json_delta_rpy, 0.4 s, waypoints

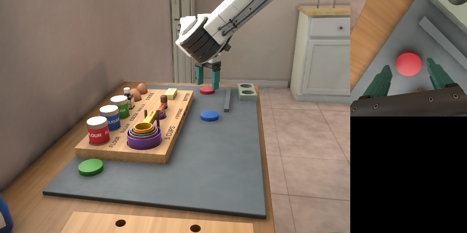R 630 -344 47, 0 0 -100, -77 64 0, 75. Base. Camera 502 810 436, 20 -89 -41, -98 -20 -4

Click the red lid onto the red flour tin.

{"arm": {"position": {"x": 0.7, "y": -0.2, "z": -19.4}, "rotation": {"roll": 0.0, "pitch": 0.1, "yaw": -0.1}}}
